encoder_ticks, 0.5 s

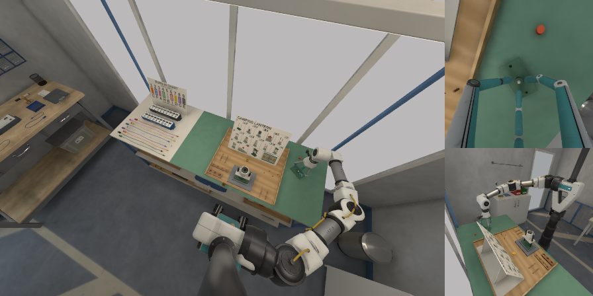R joints 73 43 -89 51 -93 74 -76, 646 -357 36, 0 0 -100, -9 -100 0, 31, tips 0 -22 199, 19 11 199, -19 11 199. Torso joints 491. Base. Camera 37 17 1138, 43 20 -88, 42 -91 -1
2880,2533,1033,2630,985,2889,1185,31,0,-22,199,19,11,199,-19,11,199,491,0,0,2048

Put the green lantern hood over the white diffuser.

2860,2518,1034,2601,985,2868,1171,31,0,-22,199,19,11,199,-19,11,199,491,0,0,2048
